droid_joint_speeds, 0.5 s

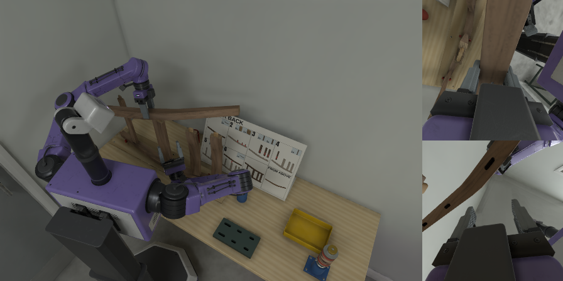R joints 69 47 57 123 -152 124 91, 361 -93 426, 40 30 86, -62 79 2, 74. L joints 105 22 102 81 -10 -136 31, 459 29 513, -24 -16 -96, -97 0 25, 48. Torso joints 824. Base. Camera -341 -524 1381, 62 20 -76, 28 -96 -3

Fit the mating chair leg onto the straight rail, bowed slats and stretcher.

[-0.40, 0.26, 0.27, 0.05, 0.00, -0.27, -1.47, 0.21, 0.07, -0.09, -0.07, -0.19, -0.19, -0.18, -0.40, 0.60, -0.001, 0.000, 0.000, 0.000]
